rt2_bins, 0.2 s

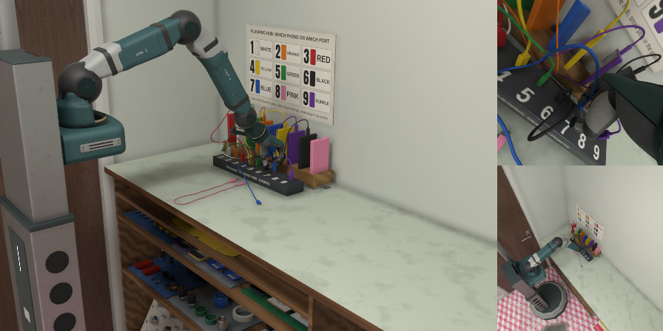R 703 -29 56, 5 -7 -100, 100 3 5, 4, tips 17 33 107, 18 59 109, 6 45 63. Base. Camera -550 -1573 732, 56 76 -32, 80 -60 -1

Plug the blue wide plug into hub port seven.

0 128 128 128 128 128 128 255 128 128 128 128 128 128 128 128 128 128 128 128
